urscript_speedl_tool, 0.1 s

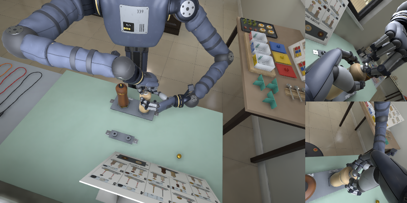R 14 524 408, 0 100 0, 83 0 56, 24, tips 15 27 124, 24 66 125, 6 67 125, -10 40 66, -21 39 59. L 19 561 406, -87 0 49, 49 0 87, 46, tips 16 -15 125, 24 -76 126, 6 -77 125, -10 -43 56, -22 -42 51. Base. Camera 711, 7 83 55, 100 -9 0

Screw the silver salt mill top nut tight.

speedl(in_tool([0.003, -0.002, 0.003, -0.01, -0.01, -2.05]), a=5) # right
rq_move(191) # right
set_thumb([0.000, 0.000, 0.000]) # right
set_index([0.000, 0.000, 0.000]) # right
set_middle([0.000, 0.000, 0.000]) # right
set_ring([0.000, 0.000, 0.000]) # right
set_little([0.000, 0.000, 0.000]) # right
speedl(in_tool([0.000, 0.000, 0.000, 0.00, 0.00, 0.00]), a=5) # left
rq_move(171) # left
set_thumb([0.000, 0.000, 0.000]) # left
set_index([0.000, 0.000, 0.000]) # left
set_middle([0.000, 0.000, 0.000]) # left
set_ring([0.000, 0.000, 0.000]) # left
set_little([0.000, 0.000, 0.000]) # left
set_base([0.000, 0.000, 0.00])
